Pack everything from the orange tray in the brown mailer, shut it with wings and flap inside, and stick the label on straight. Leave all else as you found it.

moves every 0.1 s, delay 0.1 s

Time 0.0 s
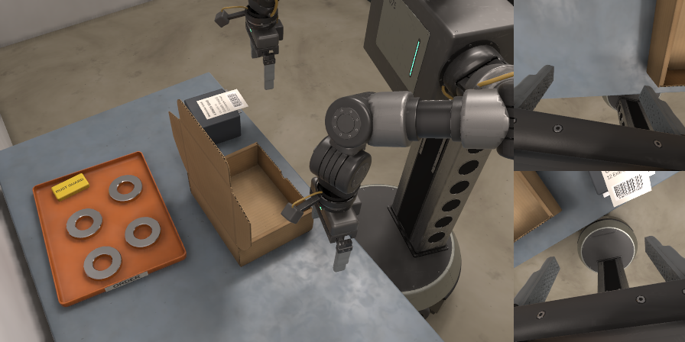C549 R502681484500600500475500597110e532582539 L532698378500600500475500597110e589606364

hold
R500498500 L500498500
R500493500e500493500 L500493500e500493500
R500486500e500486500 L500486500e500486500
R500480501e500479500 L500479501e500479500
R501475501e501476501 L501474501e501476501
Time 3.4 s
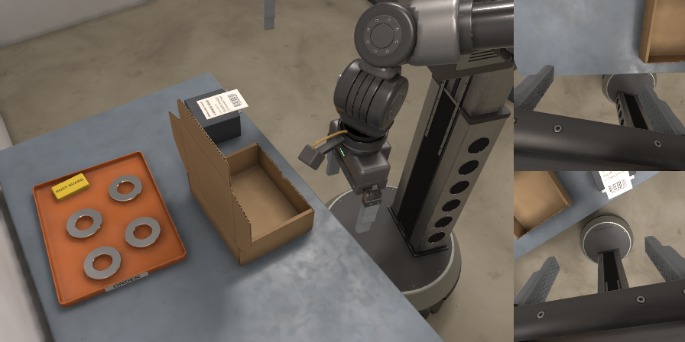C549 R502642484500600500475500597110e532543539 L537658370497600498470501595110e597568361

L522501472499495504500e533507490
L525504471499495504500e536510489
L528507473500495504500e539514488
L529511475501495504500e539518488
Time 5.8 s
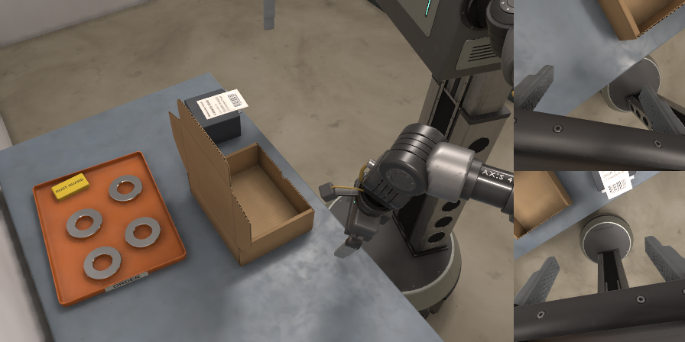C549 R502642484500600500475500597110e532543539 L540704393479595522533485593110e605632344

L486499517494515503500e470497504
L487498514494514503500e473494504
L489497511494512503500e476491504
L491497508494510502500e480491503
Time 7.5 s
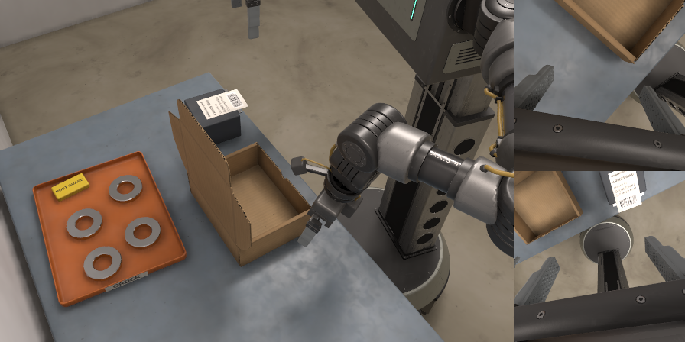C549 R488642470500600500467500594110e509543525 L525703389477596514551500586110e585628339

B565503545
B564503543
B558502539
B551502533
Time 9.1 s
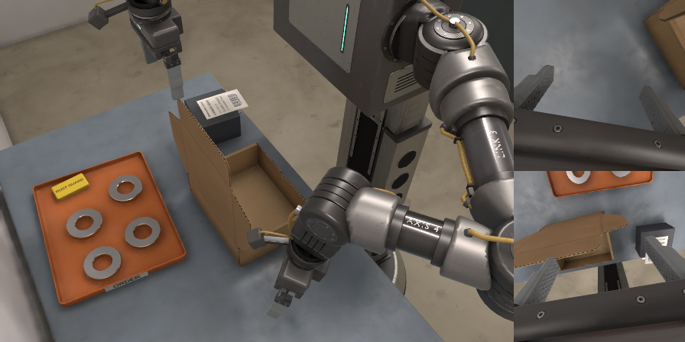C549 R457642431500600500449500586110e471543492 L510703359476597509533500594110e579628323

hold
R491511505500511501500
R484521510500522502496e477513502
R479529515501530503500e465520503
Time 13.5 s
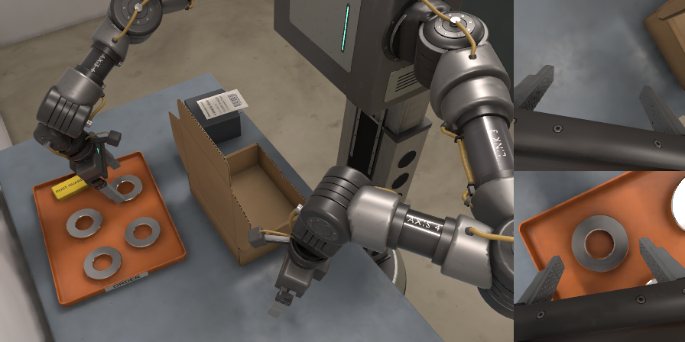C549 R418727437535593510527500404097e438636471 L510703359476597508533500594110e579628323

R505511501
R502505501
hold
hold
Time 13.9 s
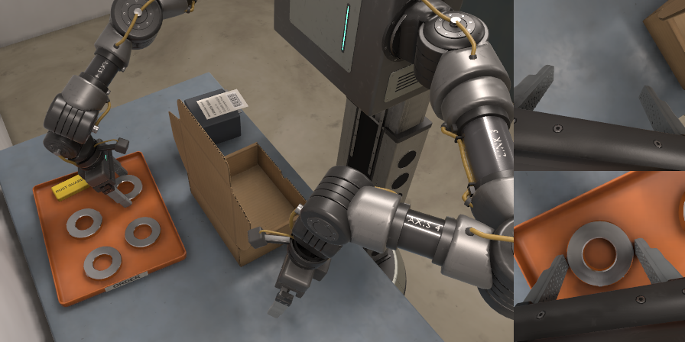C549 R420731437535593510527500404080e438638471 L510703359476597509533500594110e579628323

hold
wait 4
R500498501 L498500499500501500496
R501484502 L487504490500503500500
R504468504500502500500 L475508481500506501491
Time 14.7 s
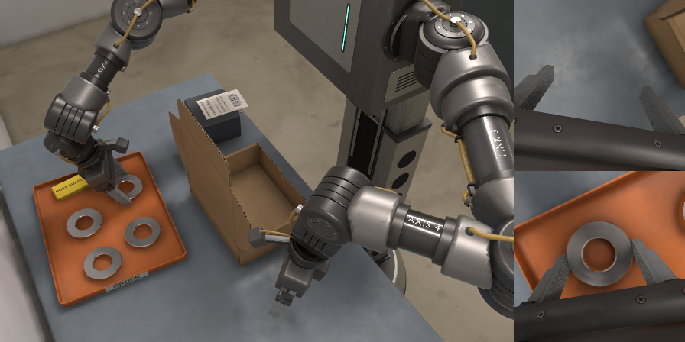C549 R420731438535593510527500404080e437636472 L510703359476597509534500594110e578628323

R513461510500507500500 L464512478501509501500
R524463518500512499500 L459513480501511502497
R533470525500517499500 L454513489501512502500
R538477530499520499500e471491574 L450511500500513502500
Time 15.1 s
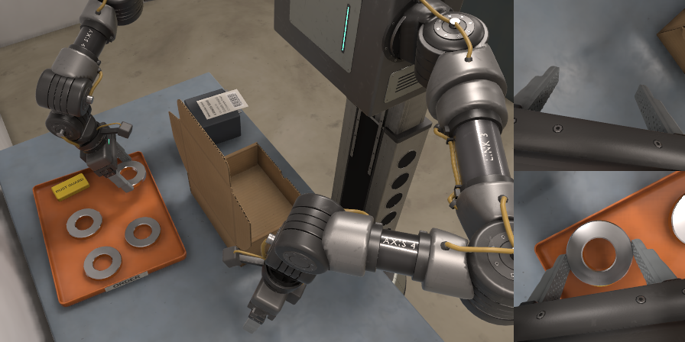C549 R426718442535593506517500401080e424627493 L496708350476596513545499589098e568631324

R544483533500523499500e479494571 L448511514501514502500
R548487535500524499500e486502568 L450509526501514502500
R550490536500525499500e491510562 L455507536501513502500
R551493536500525499500e496513557 L458505543501512502500
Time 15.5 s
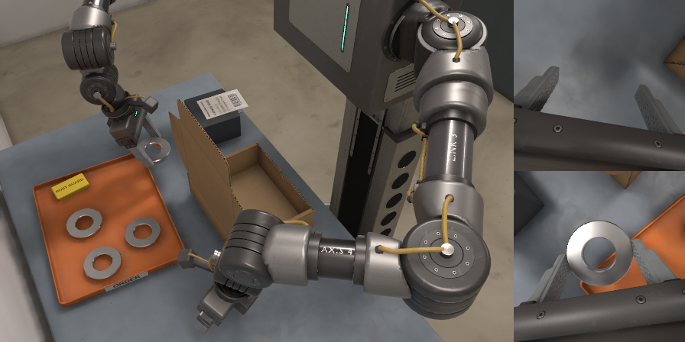C549 R442712455534594495487500401080e417627519 L477712356477595519561499579098e548635329

R552494532500526498500e500514547 L460504547501511502500
R555496525500528498500e502515532 L461504548501511502500
R555497509500529499500e502513508 L463504546501511502500
R555498489500528499500e502513477 L463505545501511501500
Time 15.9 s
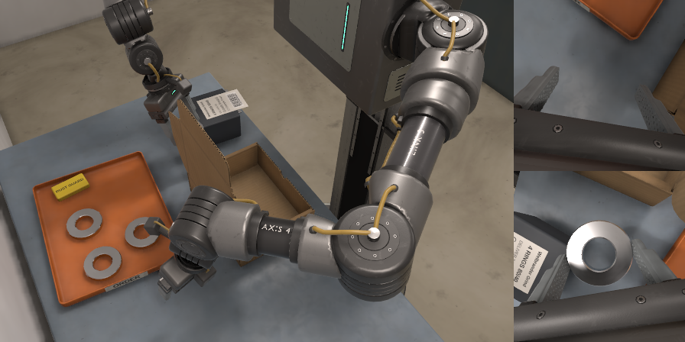C549 R462710466531594483452500412080e417633532 L461713373478595524572499569098e530637337

R549497469500525499500e503511451 L462504545501511502500
R542499456500522499500e507509434 L462505545501511502500
R536500449500520499500e513507427 L464504542501510502500
R533500448500518499500e517503428 L469503537501509501500
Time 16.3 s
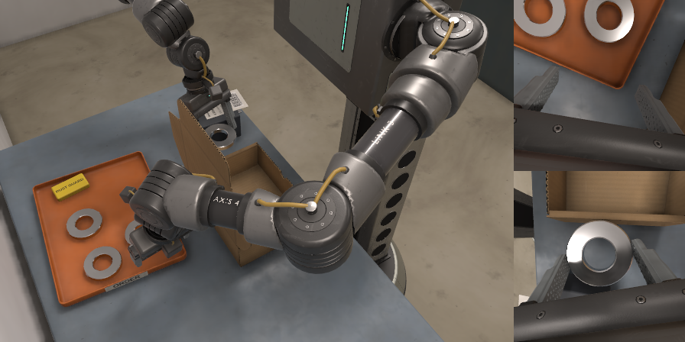C549 R480710454524593474426500432080e420637510 L446715390480594529582499557098e513638350

R530500451500516499500e521502434 L479502527500506501500
R526499458500514500500e522499443 L490500514500503501500
R519499469500510500500e518500460
R510498484e510499480
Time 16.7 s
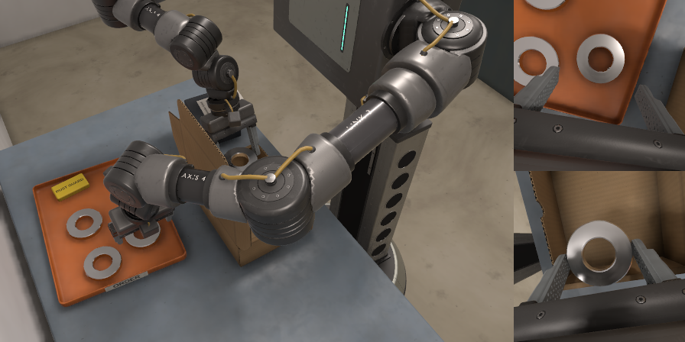C549 R491710437519593470414501449080e428637487 L438716399482593531586500551098e507638357

R503499495499502500500e502499495 L500500500500500500500
hold
R499499502
hold
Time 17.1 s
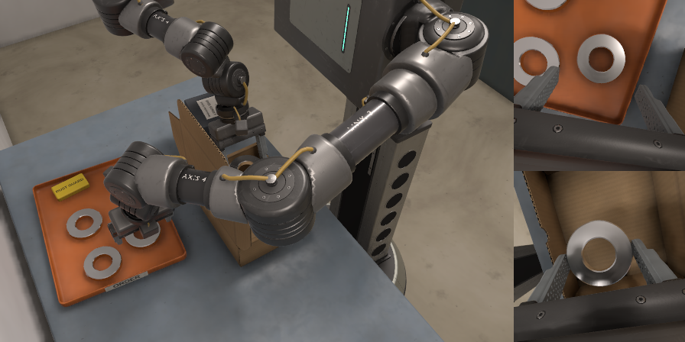C549 R493710434518593468412500452080e428637486 L438716399482593531586500551098e507638357

hold
L502500499
L502500499
hold
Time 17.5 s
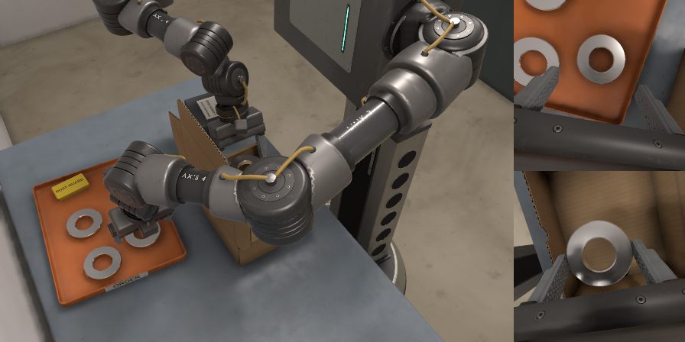C549 R493710434518593469412500452080e428637486 L439716399482593531586500551098e507638357

hold
R501498500
hold
R501501500 L499501501
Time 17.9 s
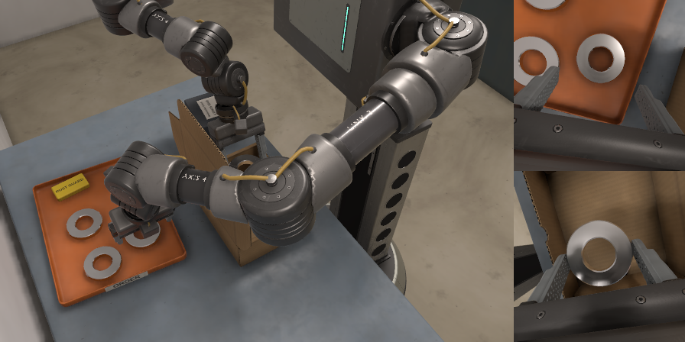C549 R493710434518593469412500452080e428637486 L439716399482593531586500551098e507638357

R500512500 L496511508
R500525501 L493522515
R500535501 L491528517
R500537501 L492527514
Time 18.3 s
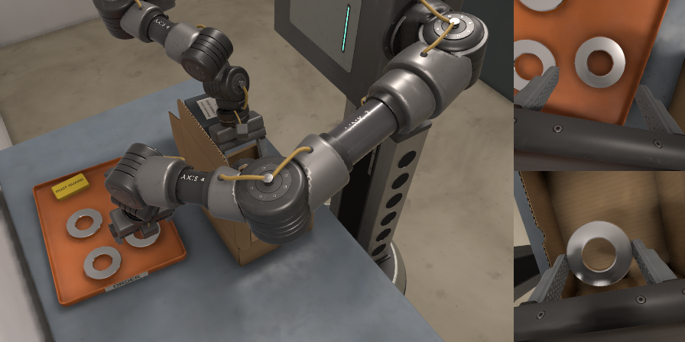C549 R493717434518593469413500452080e429645488 L437721402482593531586500551098e504642361

R500531501 L494524510
R500524501 L497520508500500500471
R500516500 L498512504
R500512500
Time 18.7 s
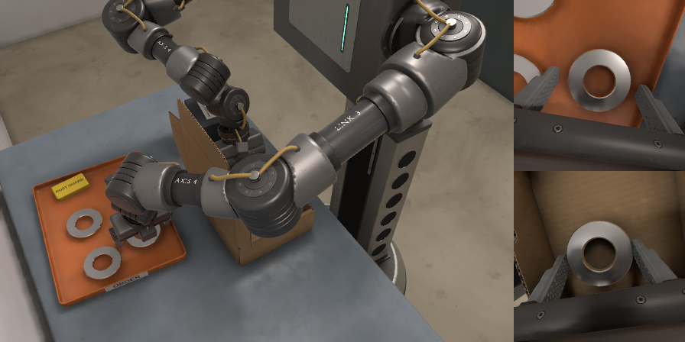C549 R493729434518593469412500452080e431654491 L434730406482593531586499551095e502647366

hold
R500503501500500500510
hold
hold
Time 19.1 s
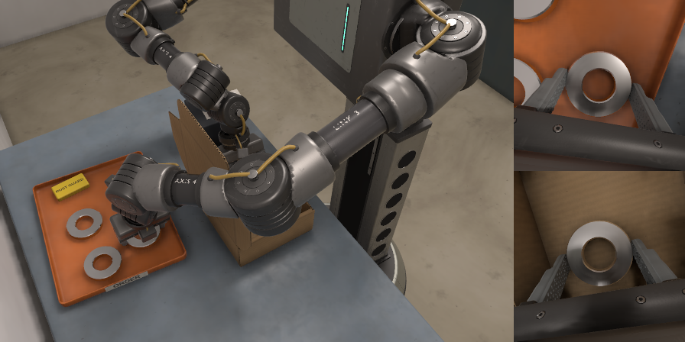C549 R493731434517593468412500452090e431656492 L434731406482593531586500551079e502647367

hold
L501498500
L502483499e502486492
R500497500 L505467496500501500500
R501483500 L516461484500504501500
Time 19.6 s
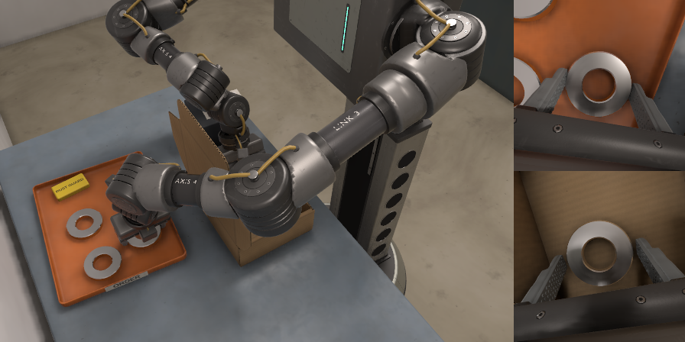C549 R493731434518593468412500452090e431655492 L435728406482593531586500551079e503643364

R501465501e493469489 L531470472500507500500
R498452504500497500500 L542483461501509500500
R494450510500492499500 L546492457501510500500
R485463525499483498500 L547497456500510500500
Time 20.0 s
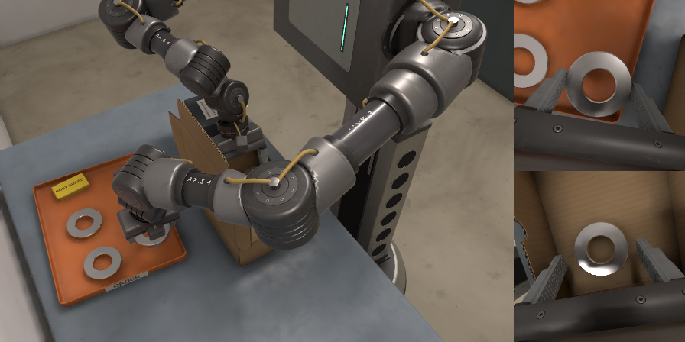C549 R492718435518593469414500450090e427642490 L447718395485593532590500543079e515638349

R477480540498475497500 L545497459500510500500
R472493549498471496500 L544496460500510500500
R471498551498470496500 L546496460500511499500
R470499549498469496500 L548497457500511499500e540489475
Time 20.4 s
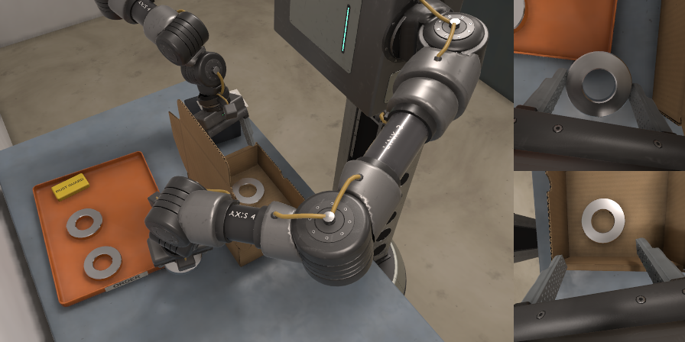C549 R483710450531592475434502425090e419638514 L464717379489593534595500531079e531636337

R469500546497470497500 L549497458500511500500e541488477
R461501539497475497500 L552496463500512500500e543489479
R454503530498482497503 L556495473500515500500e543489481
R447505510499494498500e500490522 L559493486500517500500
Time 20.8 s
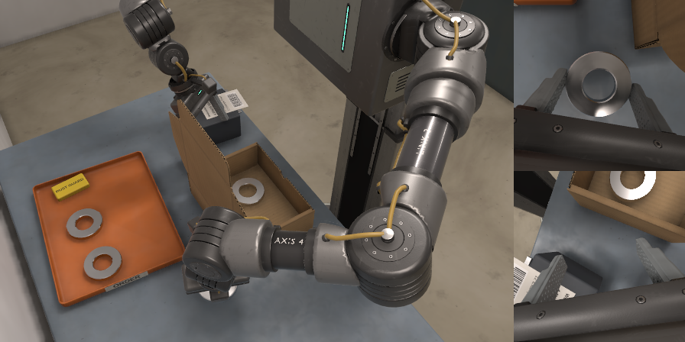C549 R469710466542589485465500406090e417634534 L484716365494593535599500515070e548632329

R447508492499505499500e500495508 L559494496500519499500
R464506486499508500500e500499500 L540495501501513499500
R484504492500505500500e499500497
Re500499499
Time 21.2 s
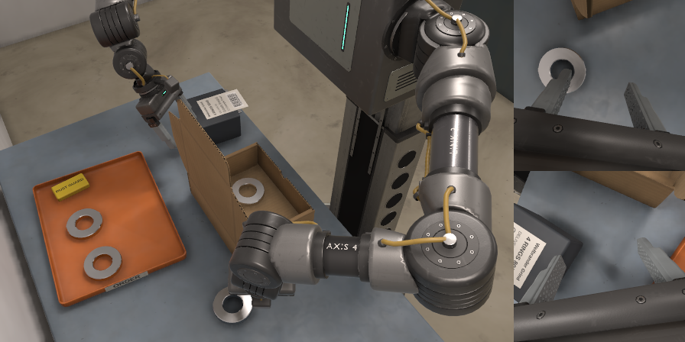C549 R452712465544588482463500407093e417633536 L503714363502593536600500495069e558629325

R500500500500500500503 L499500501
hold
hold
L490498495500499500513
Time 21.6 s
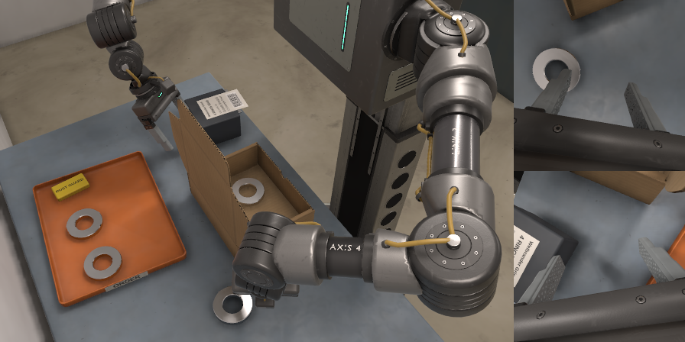C549 R452712465544588482462500407096e417633535 L503714363502593536600500495069e558629326

L478497490500498500526
L467499485500497500500
L464504484500496500510
L468509486499496500500
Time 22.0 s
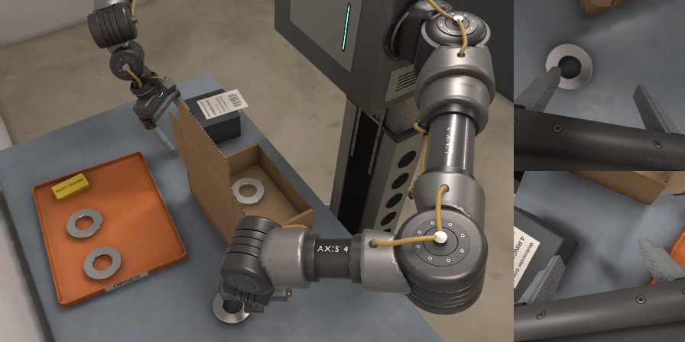C549 R452712464544588482462500407096e417633535 L495713359501593537600500498097e550629328

L475511489499497501500
L487508494
L495504497
hold
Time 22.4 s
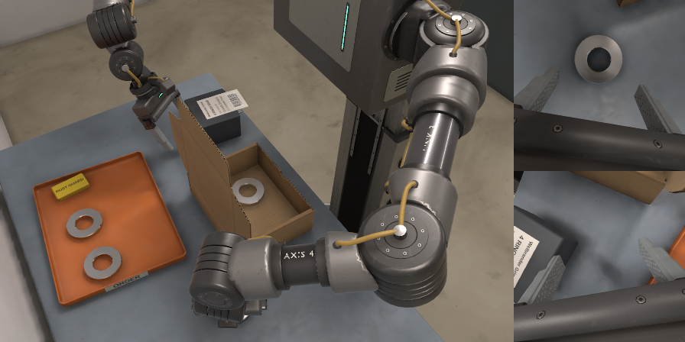C549 R452712464544588482462500407096e417633535 L486717355500593536600500501097e544630330

hold
hold
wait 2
L499499501
hold
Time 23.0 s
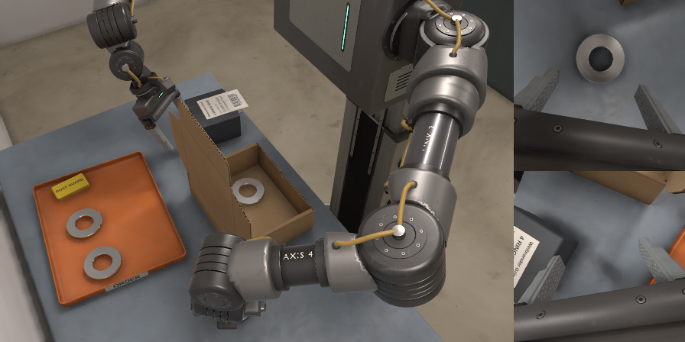C549 R452712464544588482462500407096e417633535 L486717355499593536600500501097e544630330

hold
L500500500
hold
hold
L501512508
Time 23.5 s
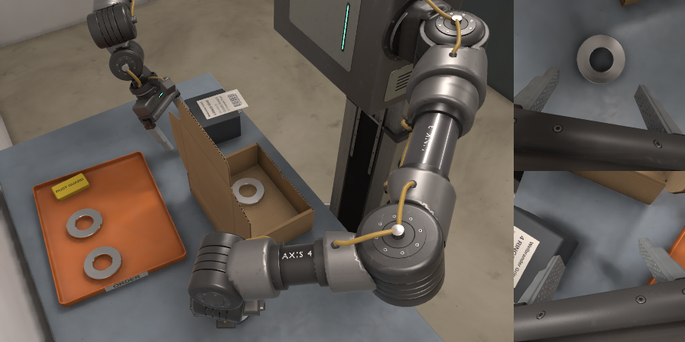C549 R452712464544588482462500407096e417633535 L486717355499593536600500501097e544630330

L501524516
L502530519
L501527516
L500524512
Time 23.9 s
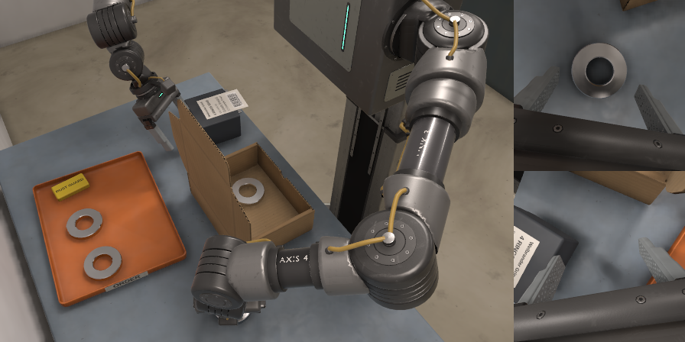C549 R452712464544588482462500407096e417633535 L486726361499593536600500501097e543637331

L500520509500499500472
L500512505
hold
L500501500
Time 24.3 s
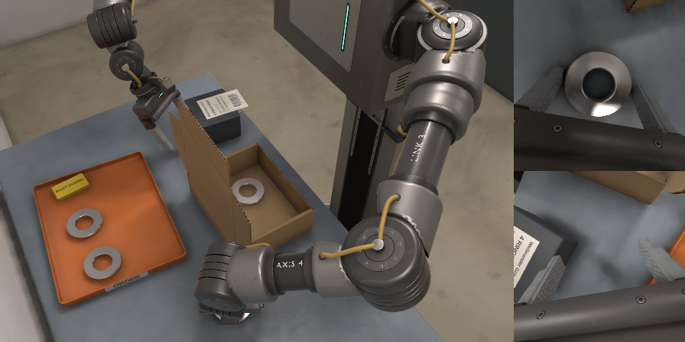C549 R452712464544588482462500407096e417633535 L486732363499593536600500502080e541640333

hold
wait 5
L500498500
L500483500e502487496
L502466498500501500500
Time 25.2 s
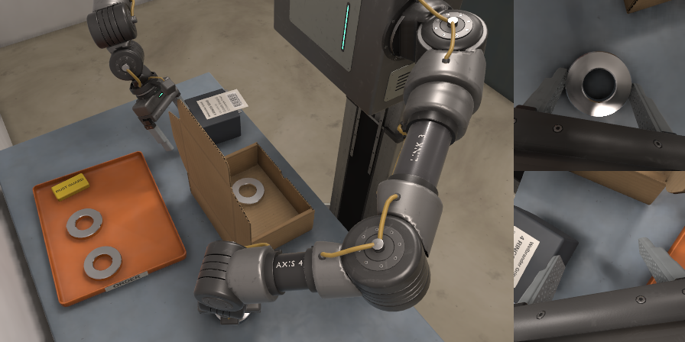C549 R452712464544588482462500407096e417633535 L486732363499593536600500502080e542639332

L512457489500505500500
R498499499500501500500 L526460483500508500500
R486499489500507500500 L542471491500511500500
R471499477500514500500 L553482507501513500500
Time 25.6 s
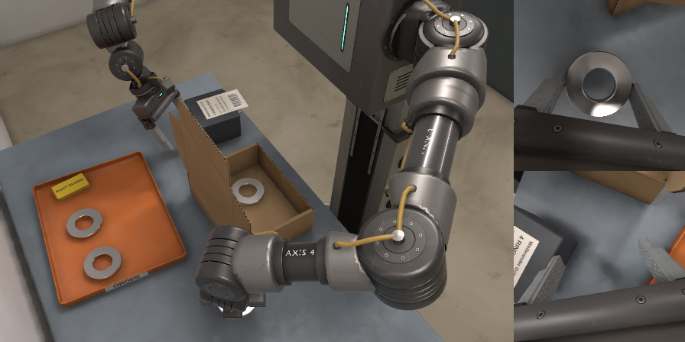C549 R451712464544588482462500408096e417633535 L492717359501594535600500495080e550630328

R458499467500520500500 L559489520501515499500
R452499463500523500500 L556489525501514499500
R448500461500525501500 L548489534500509500500e526494494
R447501461500525501500e500501475 L539490543500503500500
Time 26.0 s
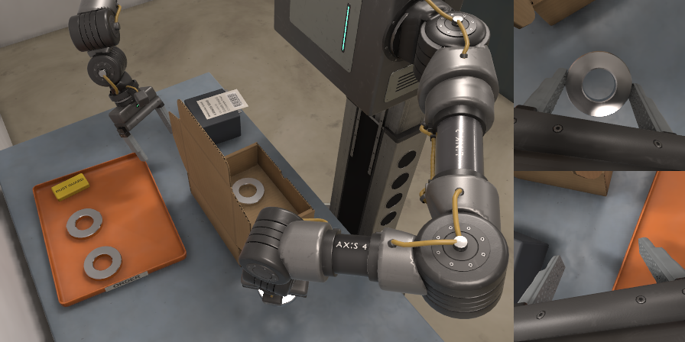C549 R436712451538588471439501421096e417634529 L513712367508593535597500477080e564628324

R447502461500525501500e501502472 L521493552501495500500
R447503460500526501500e503503470 L502495558501487499500
R447508461500526501500e504506466 L484498560501481499500
R447509462500525501500e506506462 L474498559501478500500
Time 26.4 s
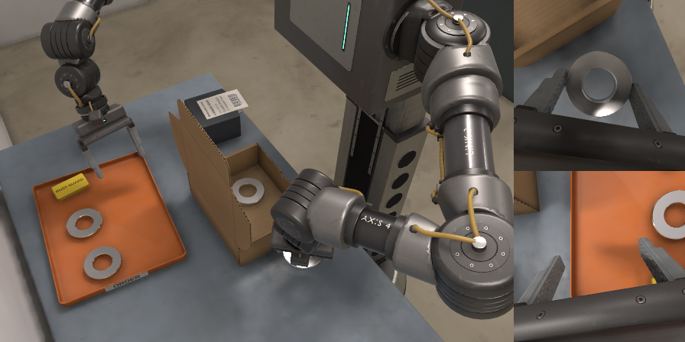C549 R416713436526588461416501445096e418635517 L520710386505594535599500486079e559630325

R452510467500522501500e508506462 L471499557501477500500
R461508472499519501500e507507465 L471499555501477500500
R477506483500512501500e507503479 L475499549501479500500
Re503502491 L479499540500483500500
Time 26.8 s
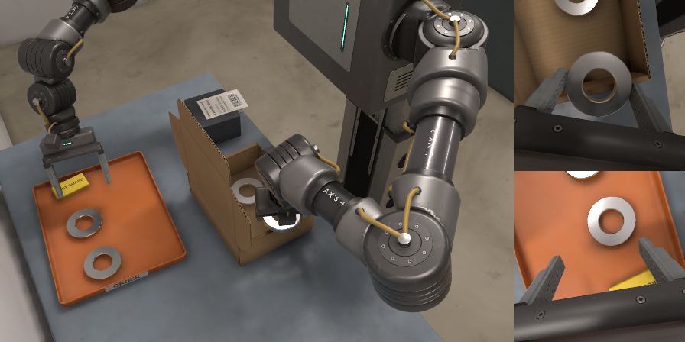C549 R399717423515588455405501470096e421637504 L508711408494593535599500517079e539634332

R498500499 L487498525500489500500
hold
hold
hold
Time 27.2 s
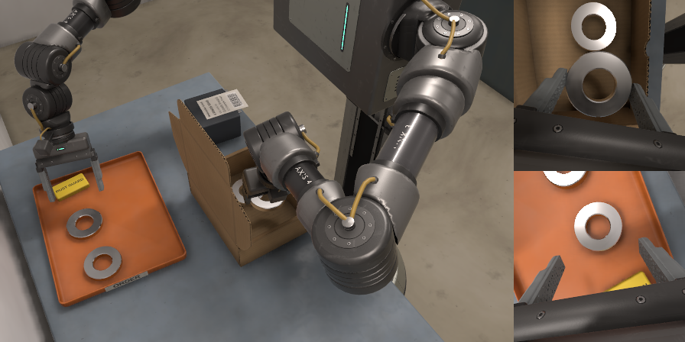C549 R398717422513588455404500472096e421637503 L503710416490593534596500529080e532635336

hold
L500499501
hold
R499500502
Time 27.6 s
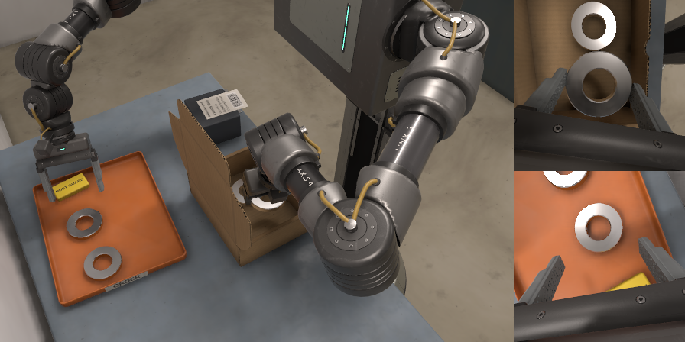C549 R398717422513588455404500472096e421637503 L504710416490593534596500529079e532636336

hold
hold
R500500500
hold
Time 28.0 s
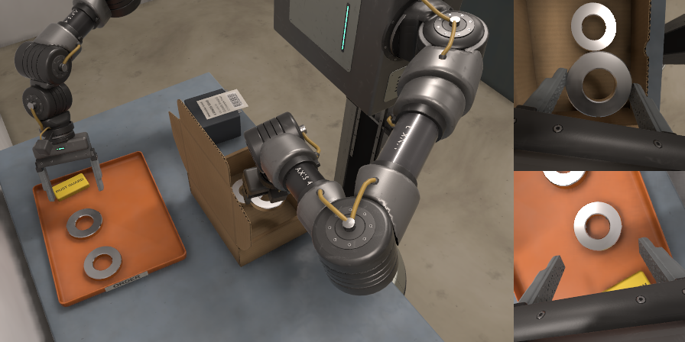C549 R398717422513588455404500472096e421637504 L504710416490593534596500529079e531636336

hold
R503510491 L500512500
R505520481 L501526500
R507527476 L501537499
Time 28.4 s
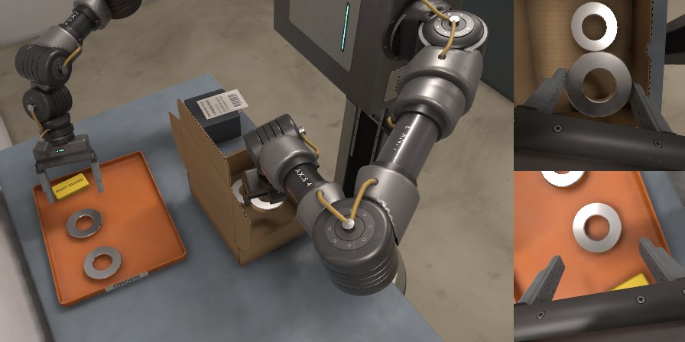C549 R399720420513588455404501472096e423639499 L504715417490593534596500529079e532640337

R505526478 L500537498
R504523484 L500531499
R503519490499500501473 L501523501
R502510495 L500516501
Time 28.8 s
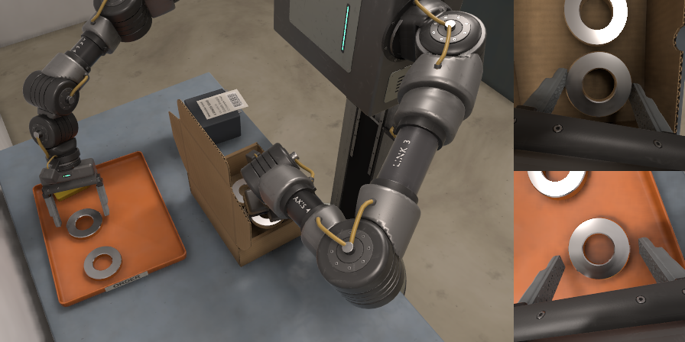C549 R400730412513588455404500472095e429645489 L504728416490593535596500529080e536650338

L500512501
R500501500 L500506500
L501503500500500500510
hold
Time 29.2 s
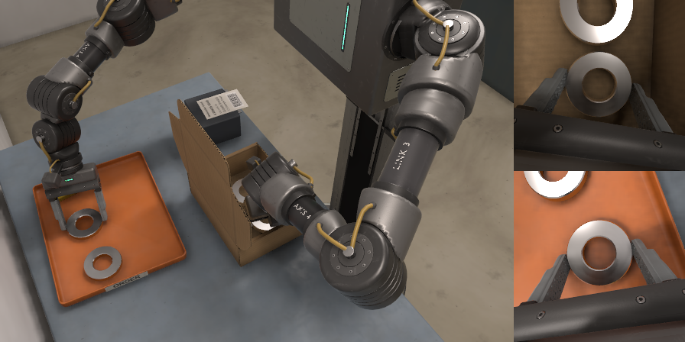C549 R401731412513588455404500472080e429646488 L504731416490593534596500529080e537652339

hold
hold
R500498500 L499500500
R501483501
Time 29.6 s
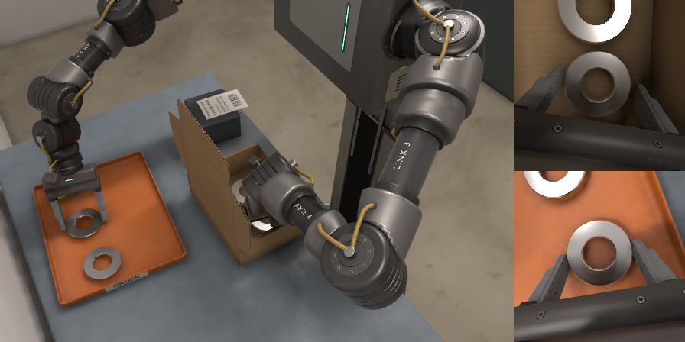C549 R401731412513588455404500472080e429646488 L504731416490593534596500529089e537652339

R504467504500498500500 L499497500
R516462517500492500500 L500482500
R531470533500485499500 L501464500
R541482545500480499500e481489553 L505450494501503500500
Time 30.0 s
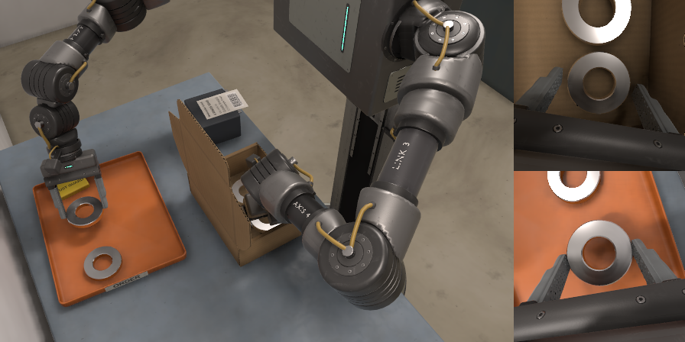C549 R406720418517589457407500464080e423640501 L504725416490593534596500529090e535648338

R543489548499478499500e486491551 L509449485501506500500
R545495549500477499500 L518464467503511500500
R547495548500476499500 L526482452504516500500
R549495547500476499500 L532495443505519500500
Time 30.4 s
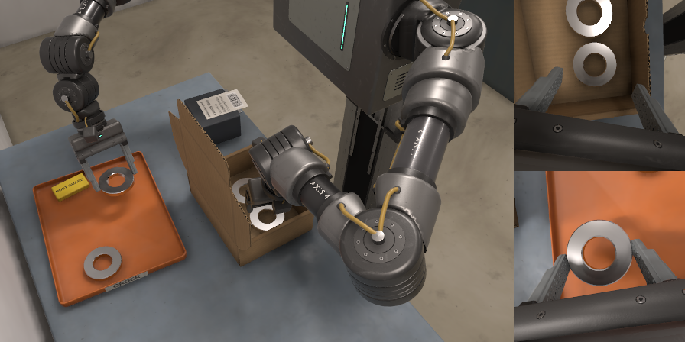C549 R422717437529588463421500438080e418637519 L509710406494592538599499517090e547635329

R549494546500476499500 L532499442505520500500e563484481
R549493547500475499500 L529500442505518500500
R548492547500475499500 L521500443504516500500
R549491545500475499500e499491520 L503503444503508500500
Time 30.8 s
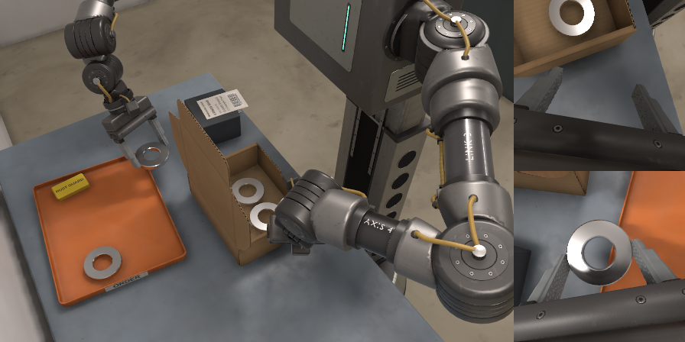C549 R441714455539588474445500416080e417635532 L521710383504589544600500492090e569630324

R551490541500476499500e499491514 L483506447503500500504
R555490532500479499500e500495508 L462509457502489500500
R557491520500484499500e500501498 L447510468500482500506
R556492500500495499500e500506482 L438510479499478500500
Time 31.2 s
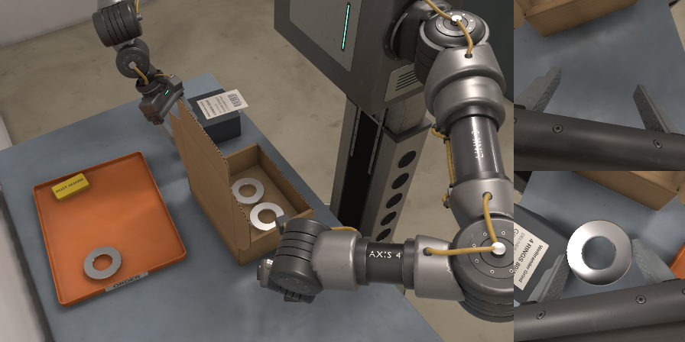C549 R461711468544588485470500405080e417633536 L510713366499588548600500502096e567630324

R553494479500505499500e500509469 L434509486499477500500
R547496460500515499500 L433507495499476500500
R540498450500520500500 L433506502499476500500
R536499445500524500500 L433505511500476500500
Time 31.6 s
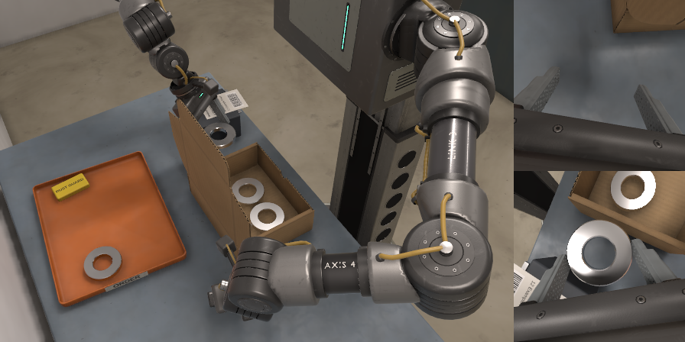C549 R479710456542589480456500410080e418638521 L485716362485588545595499532096e553634327

R533499446500524500500 L434503518500476501500
R529499451499522499500 L435501524499477501500
R524499460499518499500 L437501527499477500500e458509521
R514499476499511500500 L437500527499478500500e457506524
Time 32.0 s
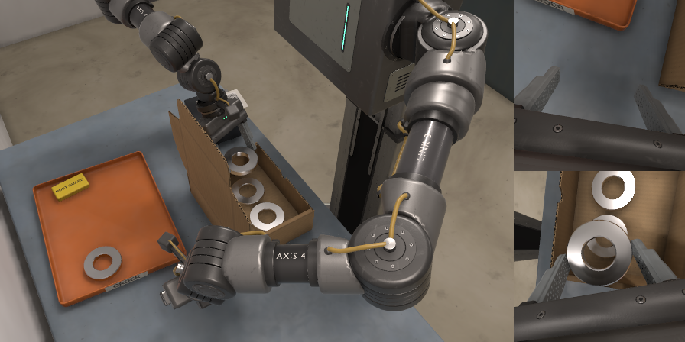C549 R491710437535588468432500427080e423643501 L460717368473588538581499558096e538639334

R506499490500505500500 L437500528500478501500
L437500528500478501500
L439500528500478500500
L445500525499480500500
